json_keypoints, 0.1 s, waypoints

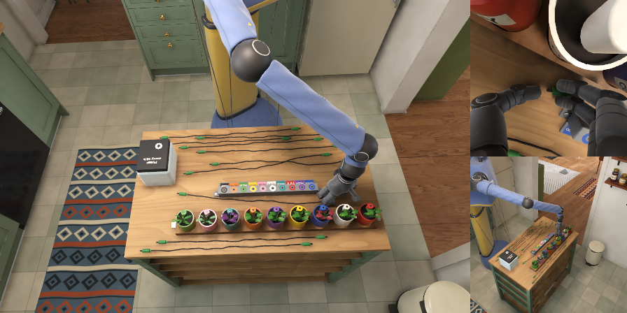R 962 -183 886, 0 0 -100, -13 -99 0, 23, tips 0 -24 158, 15 22 159, -15 22 160. Base. Camera 1196 -735 2071, -45 23 -87, 52 85 -4
{"arm": {"points": [962.3, -183.2, 1006.2, 964.9, -161.6, 886.2, 959.3, -204.6, 886.2], "thumb": [0.0, -23.9, 158.3], "index": [15.2, 21.8, 159.5], "middle": [-15.2, 22.3, 160.2]}, "base": [0.0, 0.0, 0.000]}

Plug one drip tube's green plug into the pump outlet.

{"arm": {"points": [962.3, -182.7, 1006.6, 965.1, -161.2, 886.6, 959.2, -204.2, 886.6], "index": [15.2, 21.9, 160.8], "middle": [-15.2, 22.5, 160.3]}, "base": [-0.1, -0.2, -0.001]}
